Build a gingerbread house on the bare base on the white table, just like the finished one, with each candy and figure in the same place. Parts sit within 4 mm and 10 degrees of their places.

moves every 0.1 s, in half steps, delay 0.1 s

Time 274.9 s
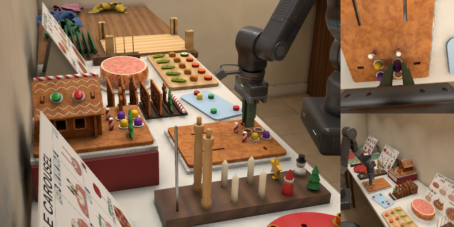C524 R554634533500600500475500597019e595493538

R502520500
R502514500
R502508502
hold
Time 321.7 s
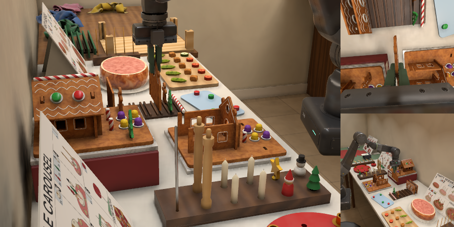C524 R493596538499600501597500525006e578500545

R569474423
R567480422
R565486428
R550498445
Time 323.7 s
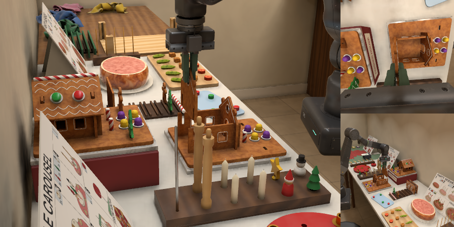C524 R512598515500600501597500525006e590495538

R502530500
R502530502
R502534502
R504532502
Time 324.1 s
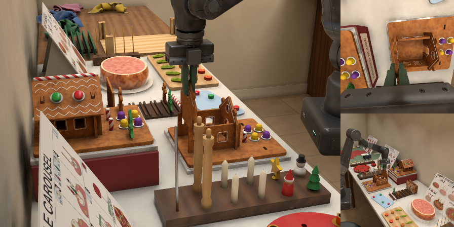C524 R512605515500600501597500525006e587497537

R504526502
R502520502
R502520500
R502524500
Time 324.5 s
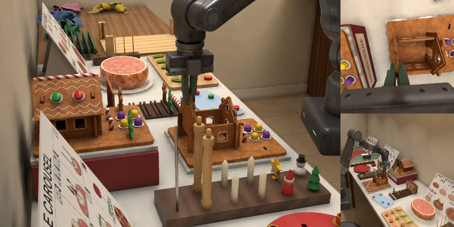C524 R512610515500600501597500525006e585498536

R502526502
R502526502
R502520502
R502510502
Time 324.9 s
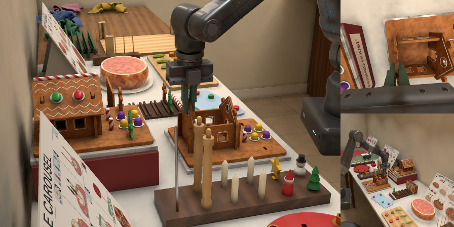C524 R512617515500600501597500525006e582501534

hold
hold
R502500500500500500514
hold
hold
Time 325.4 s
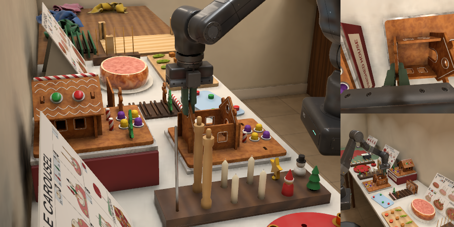C524 R512617515500600501597500525014e582501534

hold
hold
hold
R502470502
R500442504
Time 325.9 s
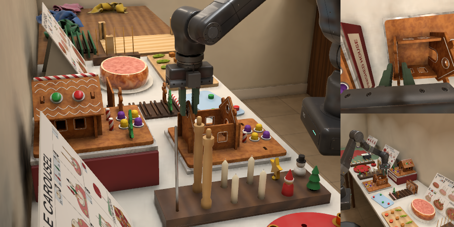C524 R512615515500600501597500525020e583500534

R487436519
R465446536
R438464556
R421482575
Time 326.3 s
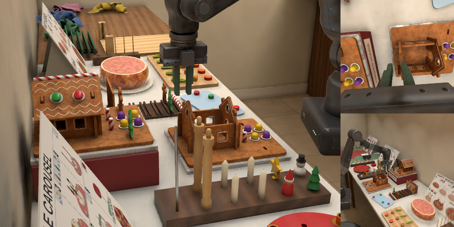C524 R504604523500600501597500525020e583499539

R412494582
R412498582
R414502582
R414506582
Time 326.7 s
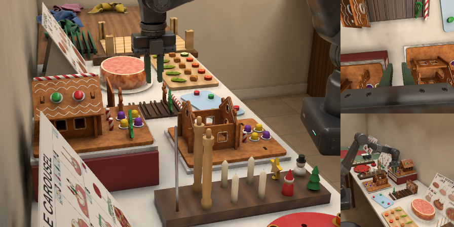C524 R487603539500600500597500525020e573505544

R414510582
R414512582
R416518581498500502500
R421524575
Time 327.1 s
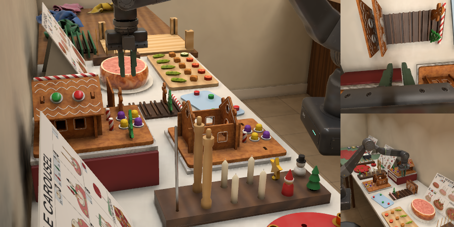C524 R467606558500600500597500525020e557516551

R440528556
R463528536
R483516517
hold
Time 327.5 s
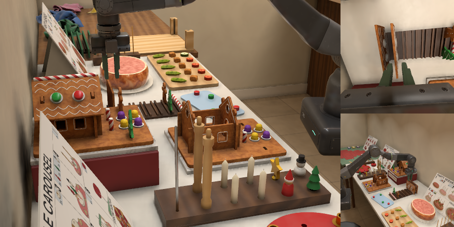C524 R455612569500600499597500525020e545531558

hold
hold
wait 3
R502498498
hold
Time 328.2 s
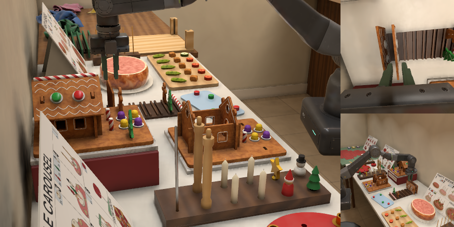C524 R455612569500600500597501525020e545531557

hold
hold
R500520500
R498542498502500498500
R500550498
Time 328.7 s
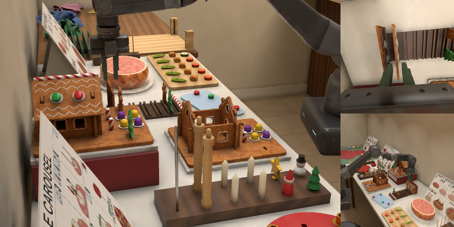C524 R455614569499600500597501525020e545532557

R502548498
R502538500
R502528500
R502514500
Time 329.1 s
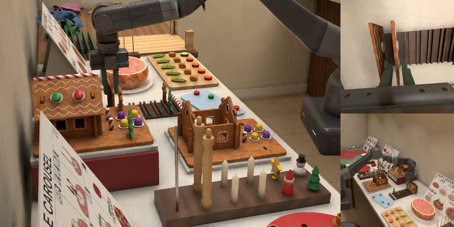C524 R455625569501600500597499525020e542536557

hold
R502498500
hold
R502498500500500500487
hold
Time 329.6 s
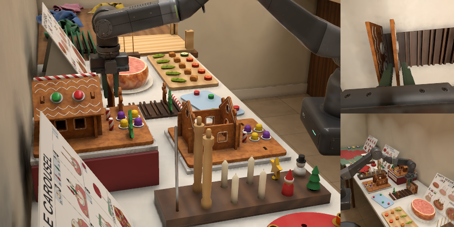C524 R455627568501600500597499525020e542537557

hold
hold
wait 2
R502486500
R506472500500498500500
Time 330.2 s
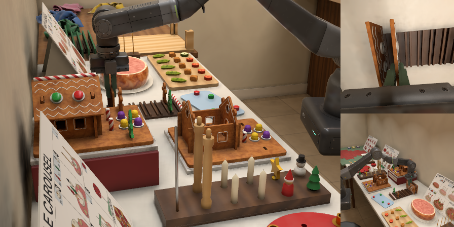C524 R455627568501600500597499525006e542537557

R523462492506488496500
R545462483515476493500
R572462471523460488500
R593464464529450484500
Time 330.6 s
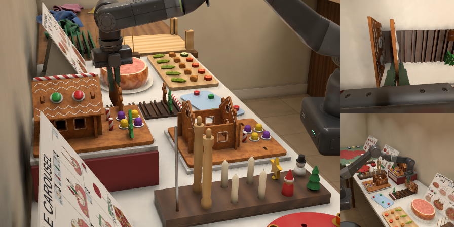C524 R460620566503600506594495534006e545531554

R601470459531446482500
R601474459533442480500
R601476457533442480500
R599478457533444482500
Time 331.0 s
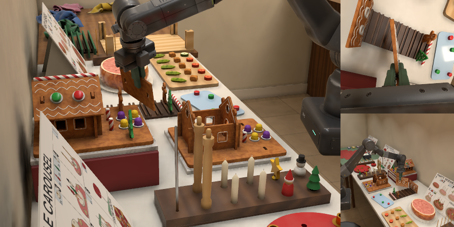C524 R483613556508593535566469568006e562514540

R599480457533444482500
R597482455533444480500
R595484452533444480500
R593488452531446482500
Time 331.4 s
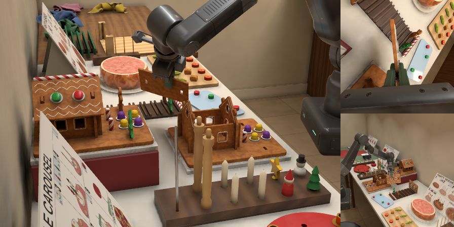C524 R505608545500581559527443577006e577506530

R591492452529448482500
R583496452527452484500
R563504458521464487500
R542510469513478493500
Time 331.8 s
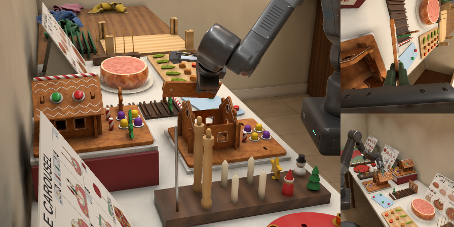C524 R523607534484567573490426566006e588502521

R521508485506492496500
hold
hold
R500498502498500500500
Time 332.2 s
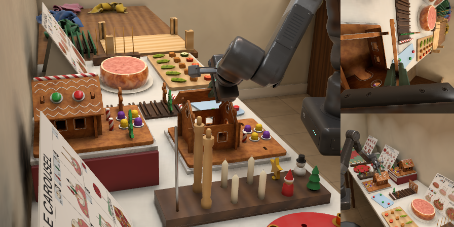C524 R527609531481564574484423562006e589503519

hold
R502500500
R502504498
R504506496502500500500
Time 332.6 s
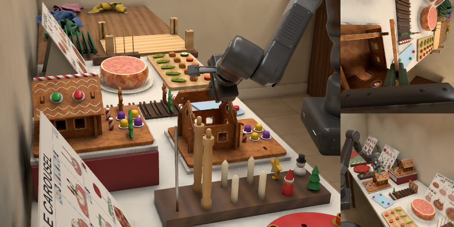C524 R527609530481564574484424562006e589503519

R504504496
R502504496
R502506498
R504506498
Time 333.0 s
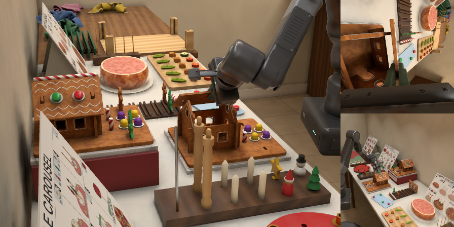C524 R527611529481564575483423562006e589504517

R504502498
hold
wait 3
R502498504
hold
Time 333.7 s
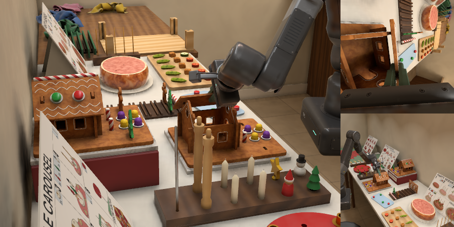C524 R527611528481564575483423562006e589504517

hold
hold
R502506498
R504510494
R504508494
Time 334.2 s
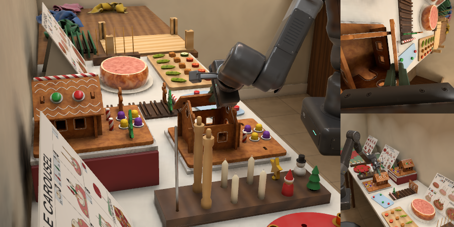C524 R528612528481564575484423562006e588505516

hold
hold
R502500502500500500508
hold
hold
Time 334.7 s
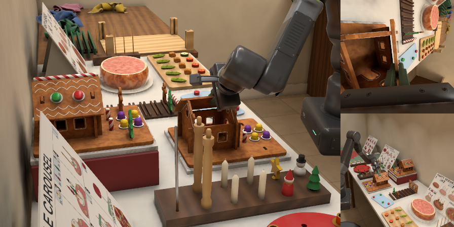C524 R528613527480564575484423562006e588505515

hold
R500498502
hold
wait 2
R507482482
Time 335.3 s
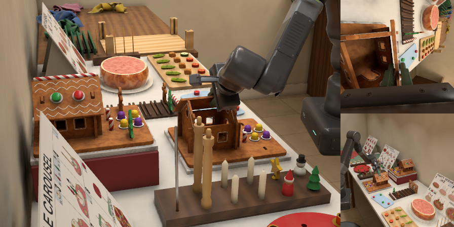C524 R528613527481564575484423562014e588505515

R510466467498498500506
R494456466498490494500
R468454476497480486500
R434456494494466474500
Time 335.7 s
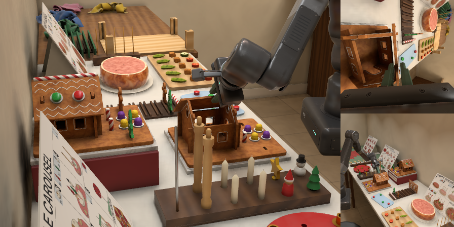C524 R527606521479565573477424561020e592503517

R409462512492454465500
R398468523492450463500
R396474525492448463500
R396480527492448463500
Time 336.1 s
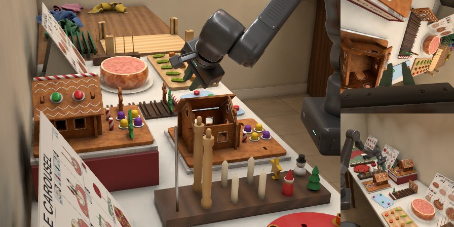C524 R506598524475576560439439551020e586502525

R396484531492448465500
R397490535492448465500
R399496535492450463500
R401504537492450465500
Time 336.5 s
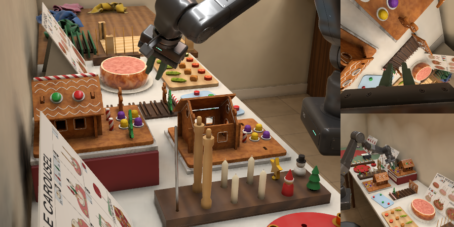C524 R483595531477586545410464524020e574508531

R403514542492452467500
R409526544492454467500
R417540544494458470500
R431558545496466478500
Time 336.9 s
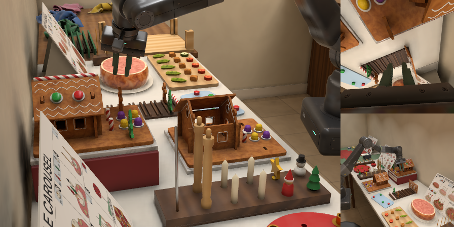C524 R462600540488594532401490492020e555524536

R447570541495474484500
R468562532497484492500
R487548521500494498500
R497522510
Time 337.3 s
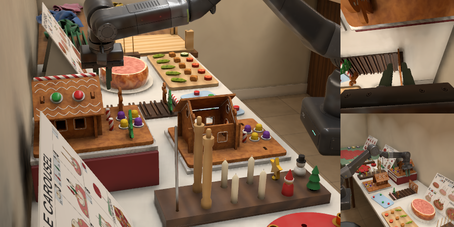C524 R452613547493596528403500476020e546535538

R502506502500500500500
hold
hold
R497524508
